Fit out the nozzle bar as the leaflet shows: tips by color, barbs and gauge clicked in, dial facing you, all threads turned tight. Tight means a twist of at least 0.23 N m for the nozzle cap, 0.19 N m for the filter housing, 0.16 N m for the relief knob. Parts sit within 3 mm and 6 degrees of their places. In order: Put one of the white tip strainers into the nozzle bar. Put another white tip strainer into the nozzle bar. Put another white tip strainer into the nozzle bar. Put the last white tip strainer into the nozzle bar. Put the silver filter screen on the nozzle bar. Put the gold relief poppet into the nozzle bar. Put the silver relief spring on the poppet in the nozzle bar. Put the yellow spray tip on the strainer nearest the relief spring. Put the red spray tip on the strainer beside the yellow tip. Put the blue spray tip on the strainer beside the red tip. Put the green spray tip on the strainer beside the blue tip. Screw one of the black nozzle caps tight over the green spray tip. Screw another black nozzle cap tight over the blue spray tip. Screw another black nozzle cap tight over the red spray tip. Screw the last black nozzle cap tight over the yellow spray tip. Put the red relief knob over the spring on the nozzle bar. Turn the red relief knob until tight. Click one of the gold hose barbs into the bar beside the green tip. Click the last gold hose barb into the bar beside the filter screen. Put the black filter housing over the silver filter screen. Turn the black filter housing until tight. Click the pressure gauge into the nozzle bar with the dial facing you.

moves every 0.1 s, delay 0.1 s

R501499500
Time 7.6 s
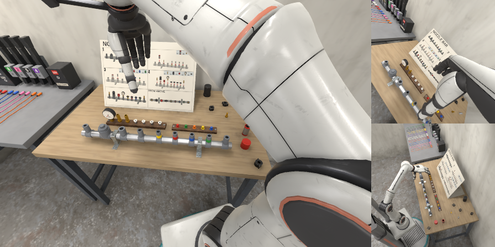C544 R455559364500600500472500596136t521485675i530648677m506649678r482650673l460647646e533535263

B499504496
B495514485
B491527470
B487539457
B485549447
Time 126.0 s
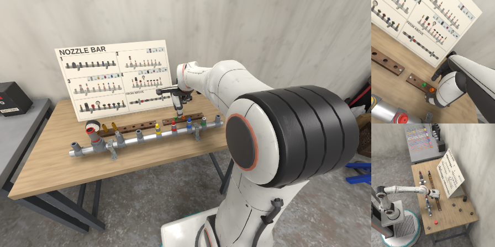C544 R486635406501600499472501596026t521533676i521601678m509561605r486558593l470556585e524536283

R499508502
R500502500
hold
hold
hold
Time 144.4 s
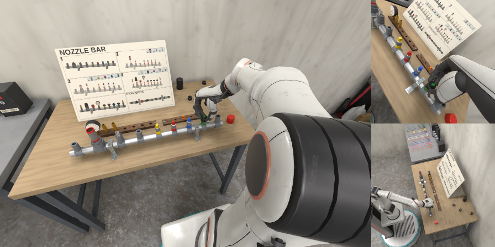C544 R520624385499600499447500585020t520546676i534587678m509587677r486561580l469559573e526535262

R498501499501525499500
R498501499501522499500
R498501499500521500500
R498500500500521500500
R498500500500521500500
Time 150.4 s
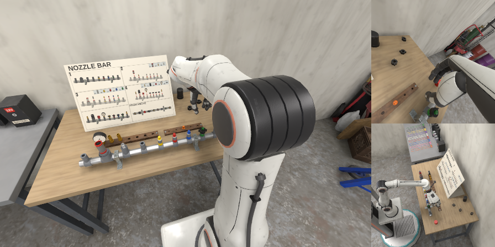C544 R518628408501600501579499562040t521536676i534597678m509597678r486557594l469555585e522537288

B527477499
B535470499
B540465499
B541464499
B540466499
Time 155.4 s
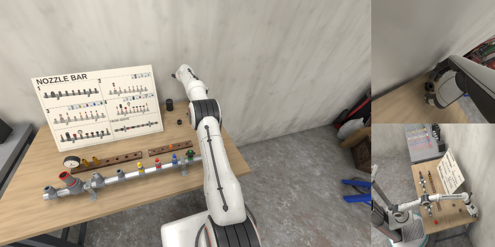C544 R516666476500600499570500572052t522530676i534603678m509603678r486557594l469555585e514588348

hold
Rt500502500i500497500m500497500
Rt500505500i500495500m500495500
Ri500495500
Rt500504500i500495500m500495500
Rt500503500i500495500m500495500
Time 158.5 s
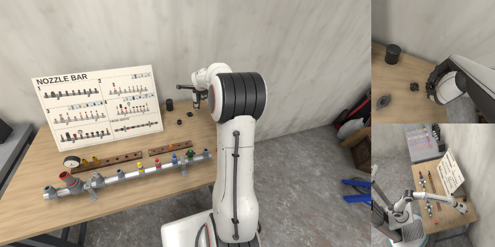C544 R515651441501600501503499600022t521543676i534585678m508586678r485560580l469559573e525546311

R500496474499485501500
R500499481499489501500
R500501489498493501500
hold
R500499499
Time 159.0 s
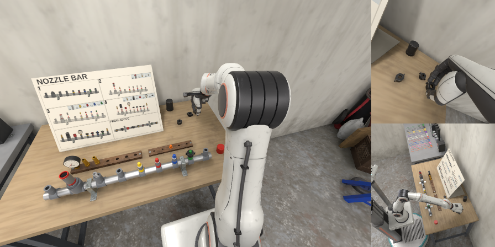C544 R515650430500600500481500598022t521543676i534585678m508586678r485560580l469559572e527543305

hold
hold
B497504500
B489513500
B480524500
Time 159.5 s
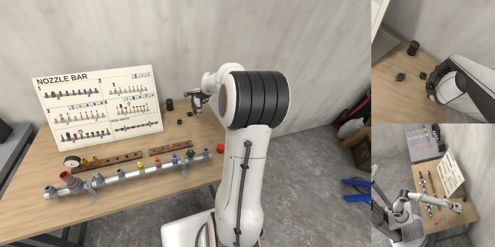C544 R515651430500600499481501598022t521543676i534585678m508586678r485560580l469559572e528543306

B472534500
B466541499
B463545499
B463545500
B465543500
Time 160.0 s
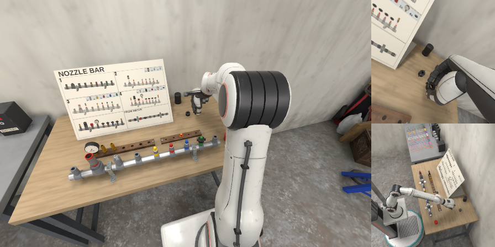C544 R515650430500600499481501598022t521543676i534585678m508586678r485560580l469559572e527543305

B470536500
B477528500
B486517500
hold
hold
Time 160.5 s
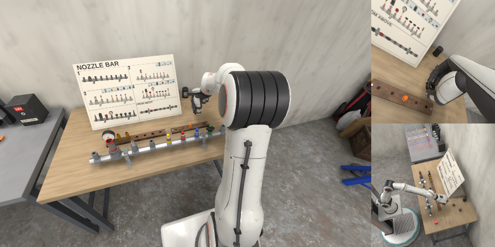C544 R515650431500600500481500598022t521543676i534585678m508586678r485560580l469559572e528543306

R501499500 B500500500
R500493495500497500500
R499486488500493500500
R499480477500487500500
R498478467500482500500
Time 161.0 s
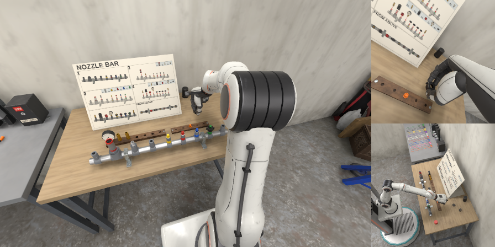C544 R514645425501600500471500596022t521543676i534585678m508586678r485560580l469559572e528541300

R498477459500477501500
R498478455499473501500
R497479451498470501500
R497481448498469501500
R497486448498469501500
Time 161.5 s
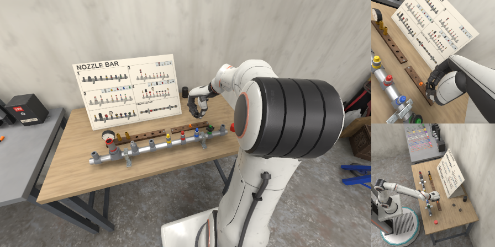C544 R513634401500600502428499569022t521543676i534585678m508586678r485560580l469559572e529536284

R497493451497471500500t500512497m500494497r500501499
R497502463497479500500
R499509478497487501500
R500509489497494501500
R500505496
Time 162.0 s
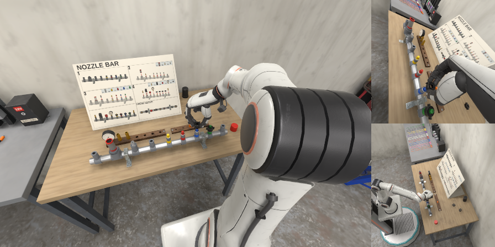C544 R512635384500600501409499541021t521543676i534585678m509586677r486561579l469559572e529535279

R500501499
hold
hold
hold
hold
R500505498
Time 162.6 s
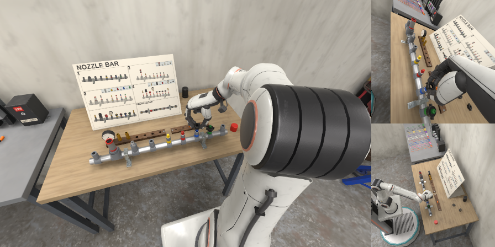C544 R512635384500600500409500541021t521543676i534585678m509586677r486561579l469559572e530535280

R500510497
R501513498
R501514499
R500514499
R500512499
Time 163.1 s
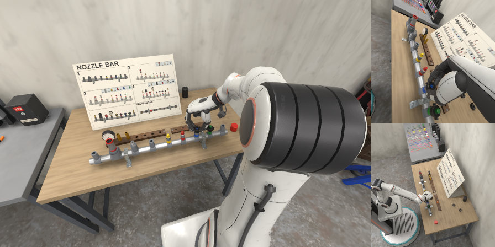C544 R512642384500600500409500541021t521543676i534585678m509586677r486561579l469559572e530536283

R500506499
hold
hold
R500502499500517500500t502516496i498492498m500492497r500500501
R499502499500534500500t504530490i497485495m500485494r500500502l501499502
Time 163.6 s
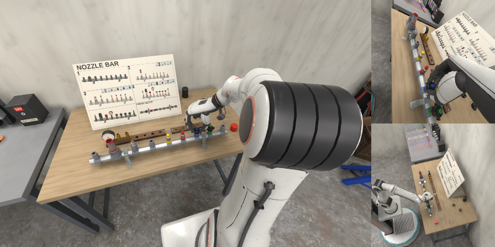C544 R512644384500600499413500550021t520543676i534585678m509586677r486561580l469559572e529535280

R499501499501536500500t506544481i496478491m499479490r500500501l501500501
R499501499501530500500
R499501499500527499500m498479490r500500498l500501499
R499501499500525499500t507544482
R499501500501521499500
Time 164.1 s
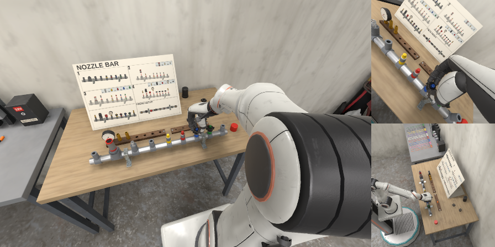C544 R512644384500600499454501589019t519544676i534584677m508585677r486561580l469559573e527535265

R499501500501517500500
R499500500501515500500
R499501500500515499500
R498501500500516499500
R498500500500516500500
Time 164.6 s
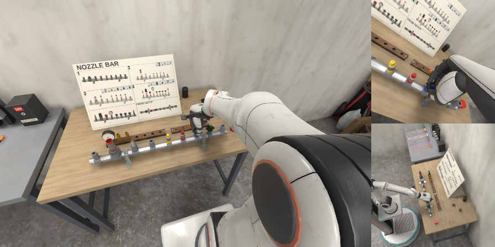C544 R512644384500600499487501599019t519544676i533583677m508585677r486561580l469560572e528535260

R498500500500515500500
R498500500500515500500
R498500500500516500500
R498500500500516500500t510544482m500478490r499501499
R498500501500516499500
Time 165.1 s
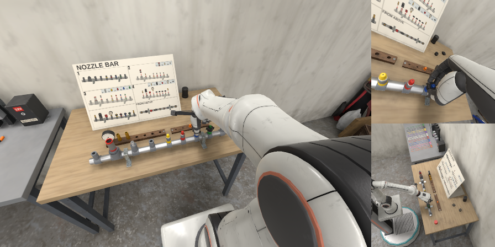C544 R512644384499600499513501599019t518544676i533583677m508586677r486561580l469560572e529535260

R498501501500518499500
R497501501500524500500
R498500501500528500500
R498500501500533500500
R498501502500540500500t513543482m498476489
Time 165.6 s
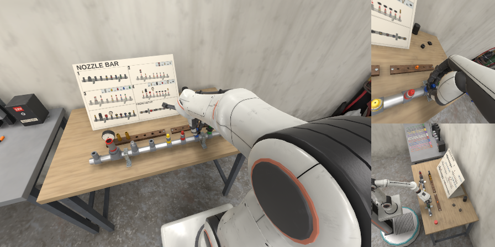C544 R512644385500600500556501583019t516545675i534583677m510587678r485561579l469560572e528535267

R498501502500537499500
R499500501500521499500t518543482m498475488
R499500500
Rt524543482i496483493m497473487
R499500500499502501500
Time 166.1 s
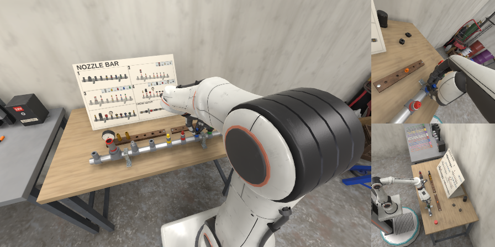C544 R512645385501600500580499560018t510545675i533580677m510589678r485561579l469560572e524535276

Rt525544482
Rt526544482i497482493
Rt517527492i498489496m500483493
Rt502504499i499498499m501497499
R500500501500501500500t499499500i499500500m500501500
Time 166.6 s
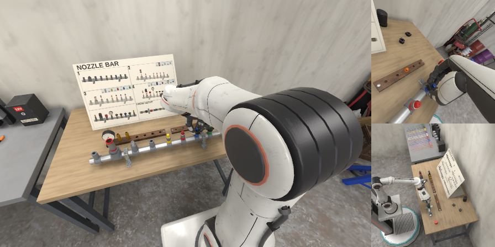C544 R512645385500600500580500560020t509545675i534582677m508589678r485561579l469560572e524535276

R500500500t500498500i499501500m500501500
Rt501498500i499502500m500502500
R500500499500500501500t501498500i499503500m500502500
Rt504494500i500510500m501507499r500498503l501498503
R501499499500499500500t508493501i500515500m501509499r500499505l500498504
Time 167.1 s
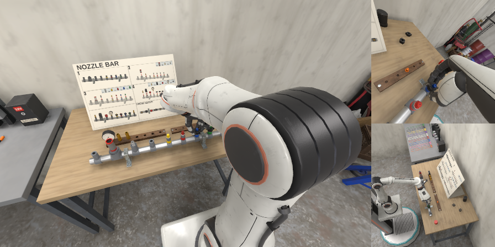C544 R511645385500600499580501560028t511540675i533587677m508593678r485560580l469559573e524535276

R501496500t508495501i500513500m501509499r501496506l501497508
R501490500t506498502i500505501m501508501r500498508l501499505
R501484501t504500501i501499501m501502501r500500505l501500504
R502479505501499500500m500496501r500501505l501500502
R504480514500496500500i500499500r500500503l500500502
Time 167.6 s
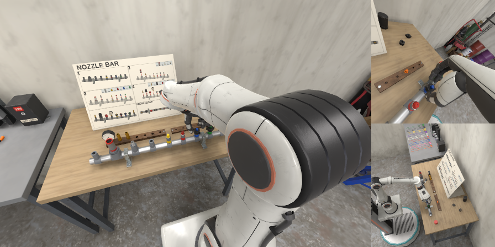C544 R512639386500600500579500561042t520536677i534597678m509601678r486558590l469557581e525535274

R507487529500491500500t501500500r500500503l500500502
R510496541500488500500r500499502l500500502
R512502547500486500500
R512506549501485500500l501499501
R512508549502485500500l501499501
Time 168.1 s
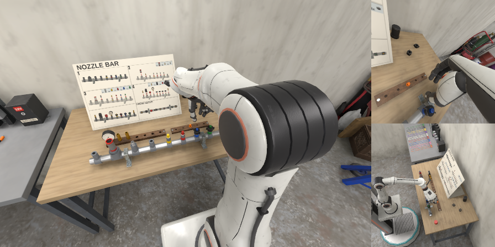C544 R517637410500600498562501579040t521536677i533597678m509598678r486557594l469556584e523536286

R511509548502486501500
R512510549502485501500
R512512549502485500500
R512512547502486500500
R512512547502486500500
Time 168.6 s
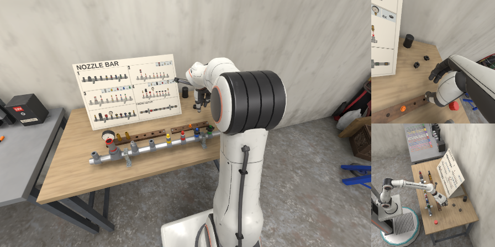C544 R522643434500600498540502592040t521536677i533597678m509598678r486557594l470555585e524543306

R512513548503486500500
R511514547503486501500
R512514547502486501500
R513515547502486501500
R511515547502486501500
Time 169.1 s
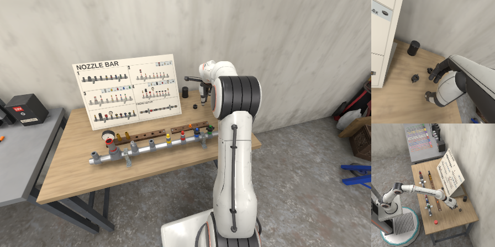C544 R528651460500600498513502599040t521536677i533597678m509598678r486557594l470555585e528558328

R511515545502487500500
R510515540503488500500
R508514535503490501500
R506512526502492501500
R503510517501495501500
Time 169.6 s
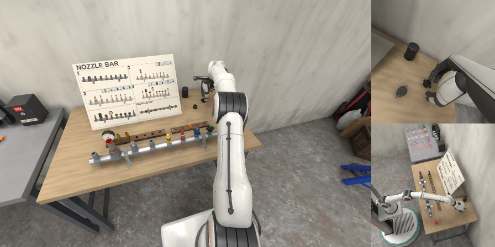C544 R533659481501600498491502600040t521536677i533597678m509598678r486557594l470555585e534582346

R501505508502498501500
R500501502
R500499499501500500500
hold
hold
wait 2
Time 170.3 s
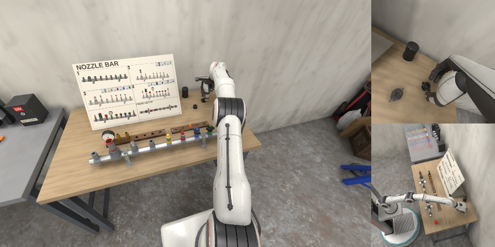C544 R533660483500600500490500599040t521536677i533597678m509598678r486557594l470555585e534586348

Rt500495500i500505500m500505500
Rt500494500i500506500
hold
Rm500502500
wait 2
R498500500
R496502501
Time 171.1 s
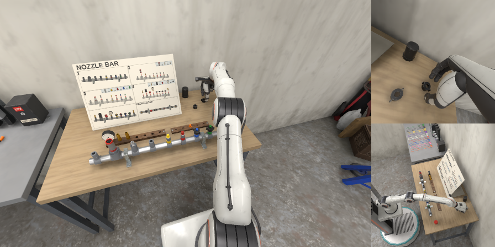C544 R533660483500600500490500599052t521530677i534603678m509603678r486557594l470555585e534586348

R495505502
R496509501
R498512500
R499511499
R500507499
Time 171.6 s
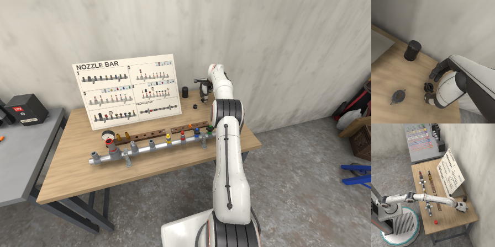C544 R531665484500600499490501599052t521530677i534603678m509603678r486557594l470555585e534589349

hold
R500499499
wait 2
Rt500506500i500495500m500494500
hold
Rt500505500i500495500m500494500
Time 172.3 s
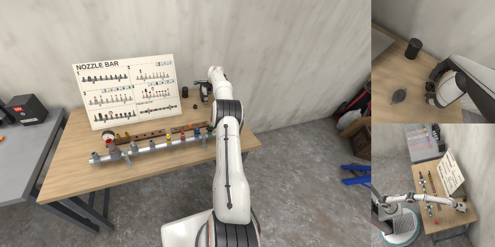C544 R531666484500600500490500599043t521534677i534599678m509599678r486557594l470555585e534589349

Rt500504500i500495500m500494500
Rt500504500i500495500m500494500
Rt500504500i500495500m500494500
Rt500504500i500495500m500494500
Rt500504500i500495500m500494500
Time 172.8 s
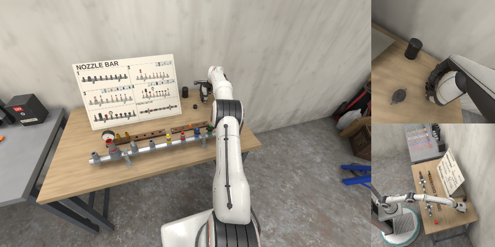C544 R531666484500600500490500599029t521540677i534592678m509590678r486557594l470555585e534589349

Rt500505500i500495500m500494500
Rt500505500i500495500m500494499
Rt500499500i500498500m500499499
Rt500506498i500498499m500497498l500500499
Rt501511497i499497499m500495498r500500496l500501497
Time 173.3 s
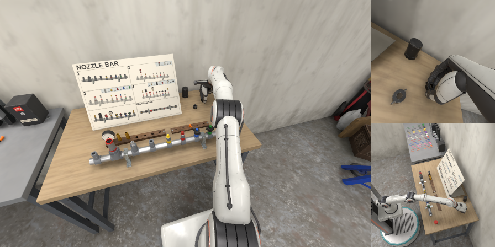C544 R531666484500600500490500599024t521541677i534587678m509586678r486557594l470555585e534589349

Rt501515496i499495498m500493497l501501496
R499496497r500500496l501501496
R499491495500499500500i499494498r500500496l501501497
R496485488501496500500r500500496l501501497
R491481475500493500500r500501496l500501497
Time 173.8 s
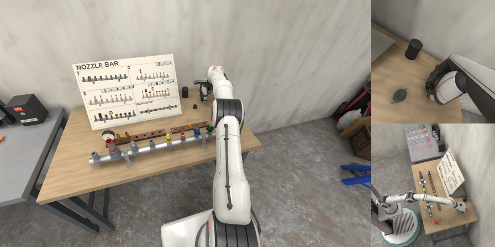C544 R531663481500600500487500599022t522543676i534587678m509585678r486557587l470557578e533584347

R487478463500490500500r500501496l500501497
R484478456500488500500
R484480453499487500500r499501496l500501497
R483481452498486500500
R483482452498486501500
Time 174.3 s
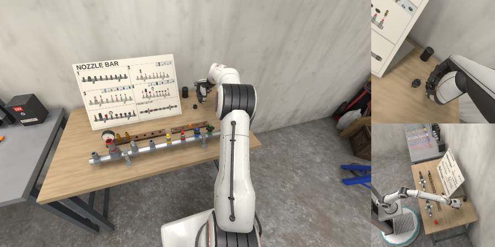C544 R523653459501600501465499594022t522543676i534587678m509585678r486558581l469559574e532560330

R483483453498486501500r500502498l500500498
R483484452498486501500
R483484452498486501500
R482484451498486501500
R483484452498487500500
